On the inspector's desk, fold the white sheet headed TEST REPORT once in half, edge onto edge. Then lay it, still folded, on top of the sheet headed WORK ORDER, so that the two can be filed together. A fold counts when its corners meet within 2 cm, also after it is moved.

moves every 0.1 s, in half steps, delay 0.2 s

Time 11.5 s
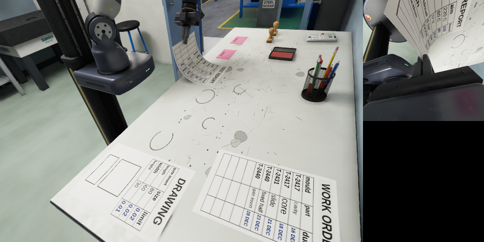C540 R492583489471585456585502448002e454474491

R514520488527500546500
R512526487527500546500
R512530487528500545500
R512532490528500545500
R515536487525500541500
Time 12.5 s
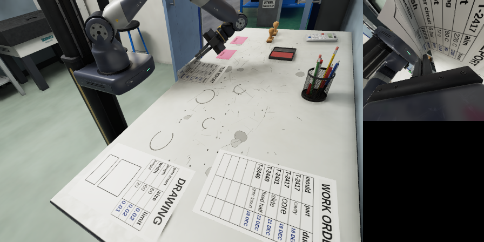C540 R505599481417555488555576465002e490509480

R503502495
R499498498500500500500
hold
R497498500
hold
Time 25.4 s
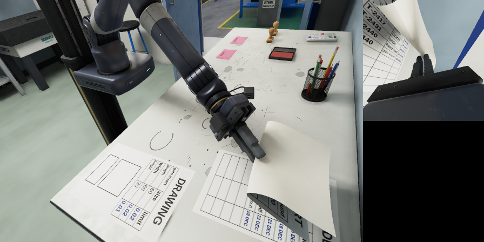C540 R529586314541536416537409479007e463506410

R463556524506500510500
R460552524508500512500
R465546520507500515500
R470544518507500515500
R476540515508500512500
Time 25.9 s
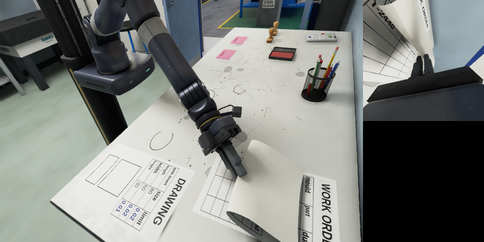C540 R520601316537544418546415475007e463511406

R479534513506500510500
R488518508504500507500
hold
R498498501
R498498501
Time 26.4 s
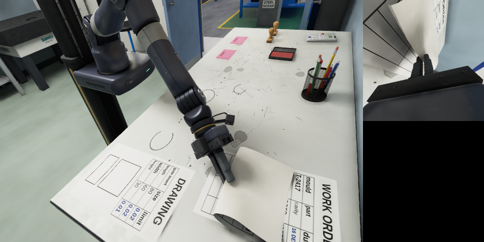C540 R515610319532552421554421470007e463513405

hold
hold
hold
R498496504
hold
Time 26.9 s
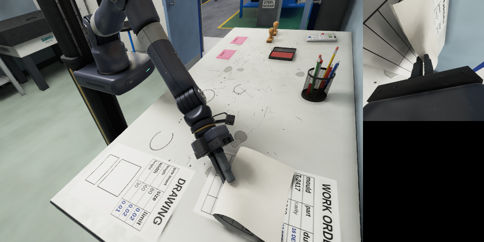C540 R515610319532552421554421470007e463513405

hold
hold
hold
hold
hold
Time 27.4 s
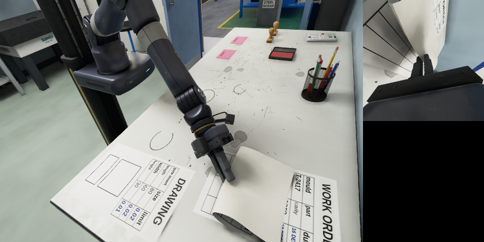C540 R515610320532552421554421470007e463513405

R503500497500500500512
R506502498500500500524
R498498501
R491492505500500500523
R487490506
R485490507
R485488507
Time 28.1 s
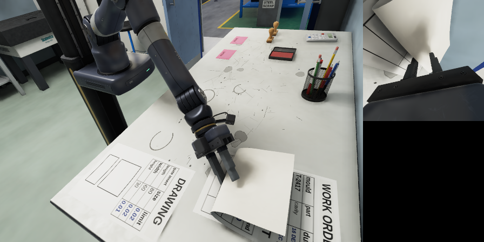C540 R515609320532552421554421470037e463513405

R488488508
R490488506
R487486509
R479482513
R471474515
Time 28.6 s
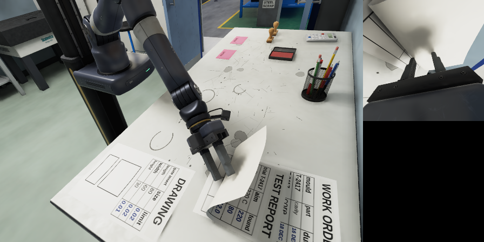C540 R513607321532552421554421470042e461509406

R471458515
R478446511
R487462506
hold
hold
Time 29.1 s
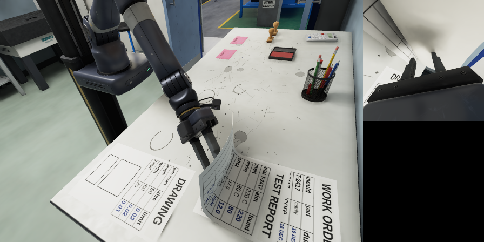C540 R507599324532552421554421470042e456499410

hold
hold
hold
hold
hold
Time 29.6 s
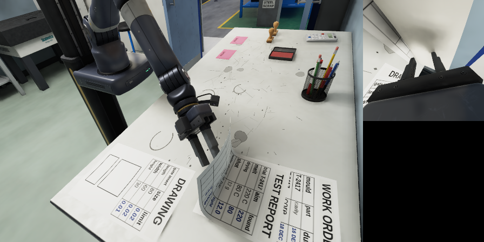C540 R506596325532552421554421470042e456498410

R513498494500502500486
R528500486501502502472
R535502483
R532502482501500502467
R534504481500500503500
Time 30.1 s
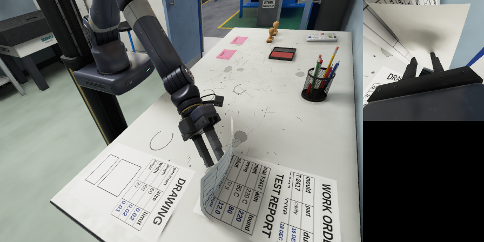C540 R509597323531553421554422469033e457500410

R535510480500500503500
R534518481501500502500
R528522484501500502500
R527522485501500502500
R528520484501500502500
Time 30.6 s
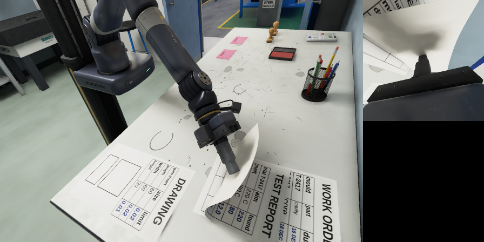C540 R518600318530555422556424468000e462508408

R529520485500500503500
R528520486500500503500
R525516486
R522512486
R521510487
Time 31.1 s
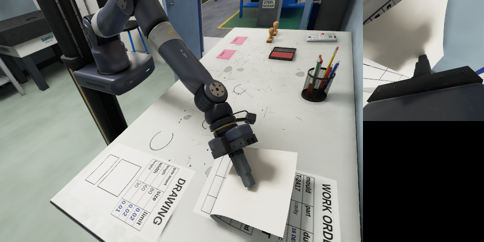C540 R527606313528556422558426467000e467518406

R518510490
R510506494
hold
hold
hold
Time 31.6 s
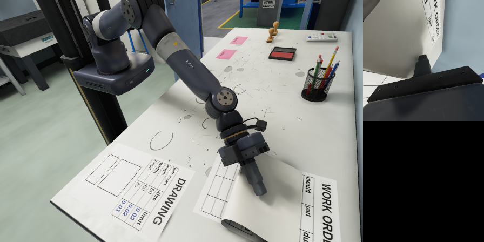C540 R532610310528557423558426467000e469526405

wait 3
R497472503500500500510
R494448502500500500523
R493438504503504497500
R490442504510510494529
R490462504522522486500
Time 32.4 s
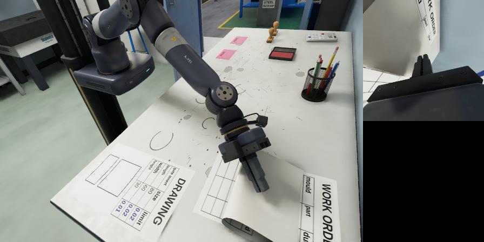C540 R532604310528557422558426467007e468522406

R490484504533532477524
R490496506539538474500
R490498506539540474520
R491500508540538473500
R491500508540538473518
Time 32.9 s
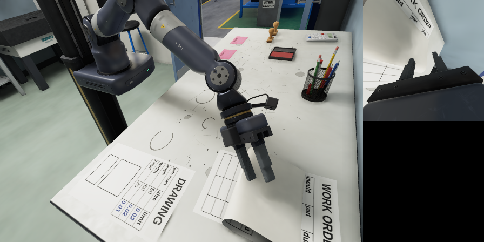C540 R529596311522568430540428443048e466516407

R491500508540540473500
R492502509540540473517
R492502509539538474500
R494502508539538474518
R495504507539538474500
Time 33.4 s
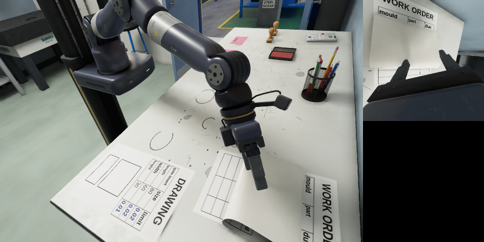C540 R528597313520587454492455411085e464521402

R497504508539536474512
R495510510531530478500
R494520508522522483500
R494528505512512492500
R493536504
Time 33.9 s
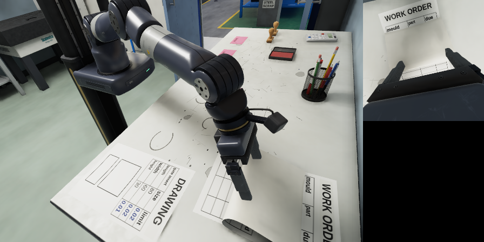C540 R527598316530593478455493411110e461530396

R494532505
R491524505
R484514509
R478508514
R475508517
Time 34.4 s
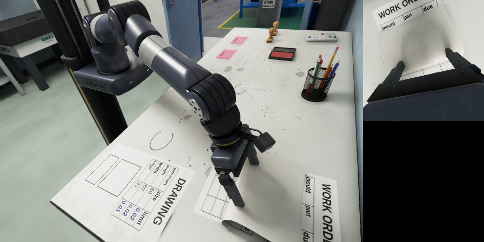C540 R525607317532593481450500413110e460532395

R473514515
R475518514
R476518513
R481518511
R487514509
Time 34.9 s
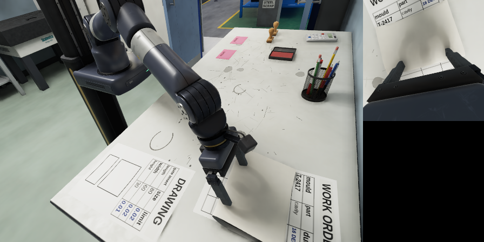C540 R519611320532593481450500414110e457524396

R494508505
hold
R498500501
hold
hold
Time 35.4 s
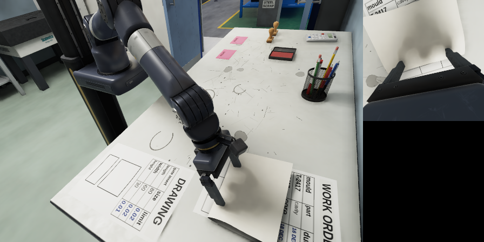C540 R516614322532593481450500414110e456522396

hold
hold
R498500501
R498504501
R498508501
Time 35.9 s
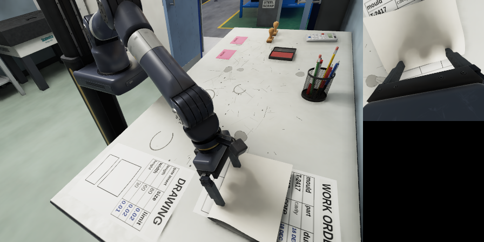C540 R516614322532593481450500414110e456522396

R500510500
R500510500
R500510503
R497512503
R498498501500500500500
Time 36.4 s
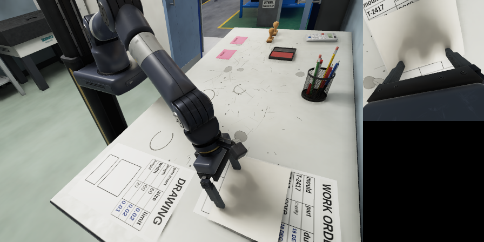C540 R516617322532593481450500413110e457524396

hold
hold
hold
hold
hold
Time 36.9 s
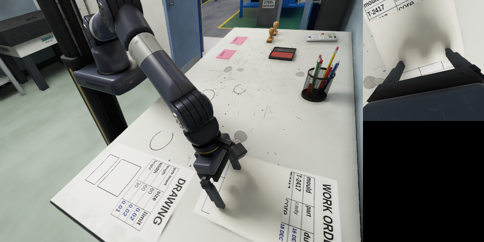C540 R516617322532593482450500413110e457524396

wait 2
R498504501
R498508501
R497514503
R497516503
R498518501
hold
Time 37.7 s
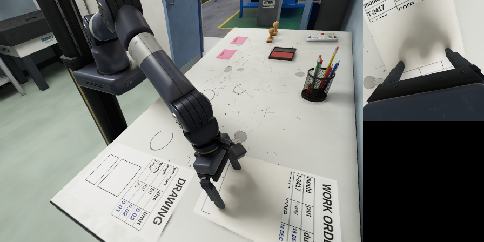C540 R516617322533593482450501413110e456524395

R497520503
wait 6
R498516504498500504500
R500510506498500507500
R500506506
R500504503
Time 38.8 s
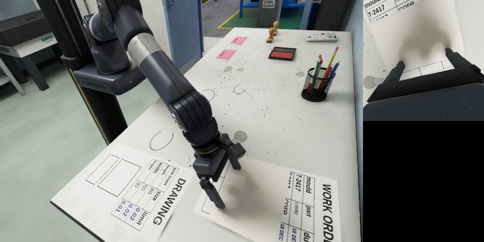C540 R516617322534592482450501413110e456524395

R500498503
R501494502
R502490499
R499486498
R500484500
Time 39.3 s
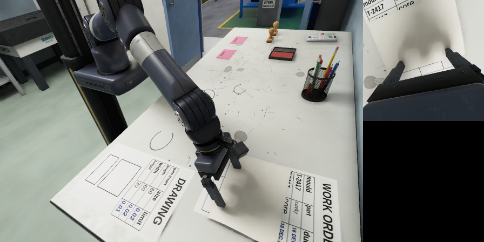C540 R517616322531593482450499413110e457524396

R500486500
hold
hold
hold
hold
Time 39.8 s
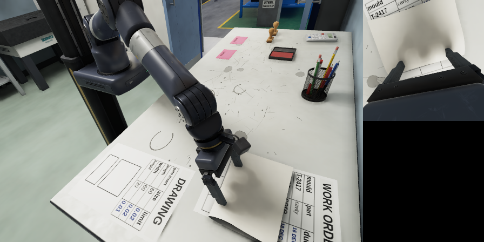C540 R517614322531593481450499413110e457523396

hold
hold
hold
R500494500500498497500
R502490499500498494500
R502488499
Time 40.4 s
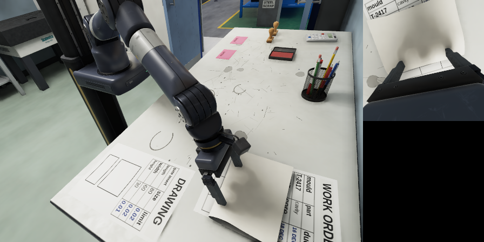C540 R517614322531593481450499413110e457523396

R503488500
R504488499
R506486498
R506486498
R506488498
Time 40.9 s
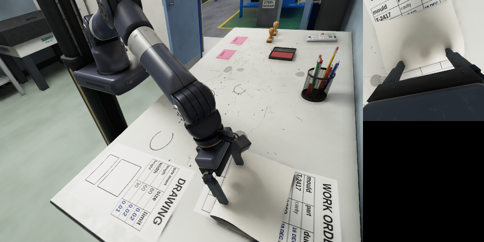C540 R518611321533593481451500413110e457522396

R507488496
R509486495
R509486495
R507484496
R507482496
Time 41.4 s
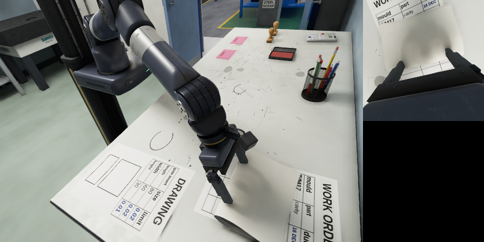C540 R520608320533593481451500413110e457523396

R506478498
R502472499
R498468501
R498478501
hold
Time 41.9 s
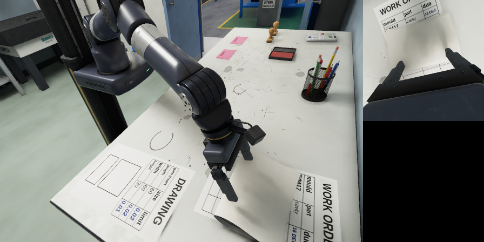C540 R522604319533593481451500413110e458524396

hold
hold
hold
R509504516500500500488
R518510532500500500470
R524514540
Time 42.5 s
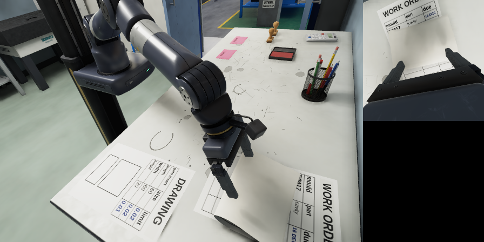C540 R522600319533593481451500413110e458522397

R524514540
R515516529
R504518520
R494516511
R489512509
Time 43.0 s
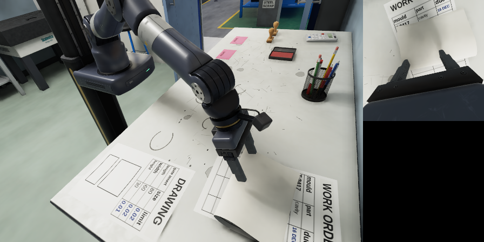C540 R528604327533593481451500413080e461519401

R485512507
R484514509
R482516510
R482518510
R484518509
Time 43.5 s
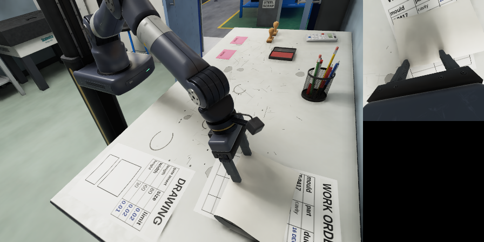C540 R526609330533593482451500413080e460517401

R487518509
R490516506
R494512505
R497506503
hold
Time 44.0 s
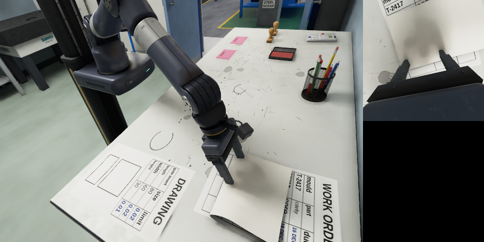C540 R522614332533593481451500413080e459516401

hold
hold
hold
R498500501
R498504501
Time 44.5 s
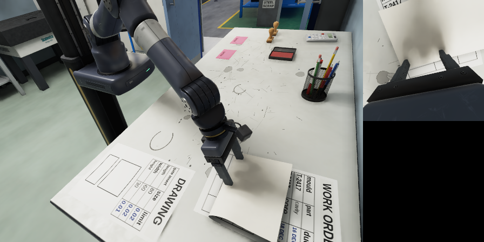C540 R521615332533593481451500413080e460517401

R498510501
R498512501
R498512501
R498514501
R498516501
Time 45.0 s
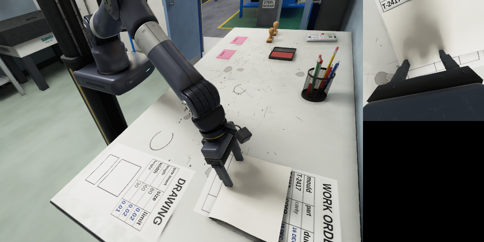C540 R521617332533593481451500413080e460518400

hold
R498518501
hold
hold
hold
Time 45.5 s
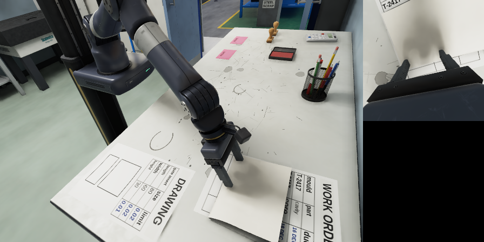C540 R521617332534592482451501413080e460518400

hold
hold
hold
R500506503498500504500
R501496502498502504500
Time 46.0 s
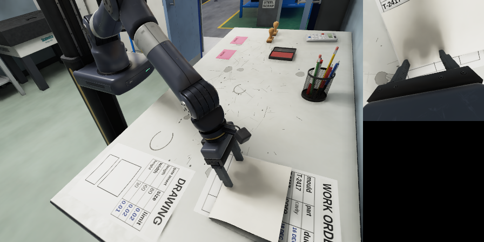C540 R521617332534592482451501413080e460518400

R503488500
R503482500498500501500
R503480497
R503482497
R503484497
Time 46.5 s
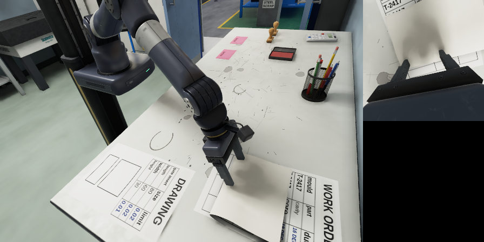C540 R522615332532593481450500413080e460517401

R504486499
R506486498
R507484496
R507484496
R507486496
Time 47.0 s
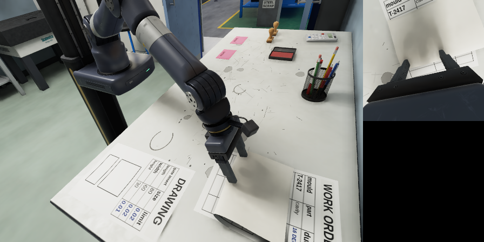C540 R524611331532593481450499413080e460517401

R507484496
R506480498
R504476499
R503472497
R502470499
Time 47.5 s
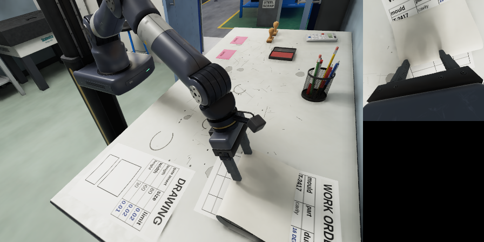C540 R526607330532593481450499413080e461517402

R500468500
R498478501
hold
hold
hold
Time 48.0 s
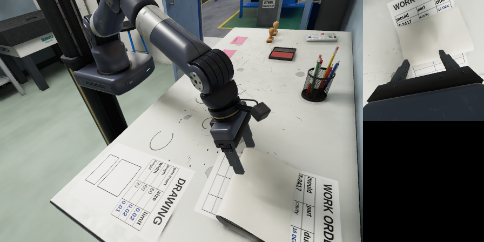C540 R527600329532593481450499413080e460514403

hold
R490502485500500500509
R481506469500500500520
R473510457
R473510454500500500516
R475512456
